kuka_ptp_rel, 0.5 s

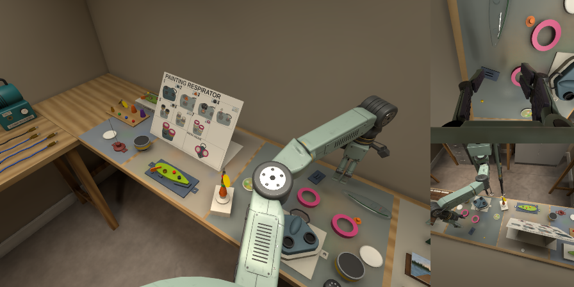R joints -15 107 83 56 80 105 55, 840 -160 967, 0 1 -100, -99 15 0, 71. Torso joints 585. Base. Camera 194 53 1568, 68 27 -68, 38 -93 1

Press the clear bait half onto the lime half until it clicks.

PTP_REL {A1 14.13, A2 -3.02, A3 3.24, A4 -9.90, A5 2.38, A6 -2.60, A7 4.46}
